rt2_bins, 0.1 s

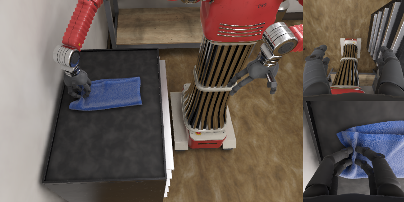R 345 -735 21, 0 0 -100, -10 100 0, 3, tips 18 -7 147, 18 11 147, -18 8 147, -18 -10 146. L 467 -56 192, 0 0 -100, 0 -100 0, 126, tips 18 74 147, 18 -74 147, -18 -74 147, -18 74 147. Camera 983 -438 908, -55 1 -84, 3 100 0

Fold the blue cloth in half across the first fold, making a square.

0 127 130 135 128 128 128 255 128 128 128 128 128 128 128 128 128 128 128 128 128 128 128 128 128 128 0 128 128 128 128 128 128 128 128 128 128 128 128
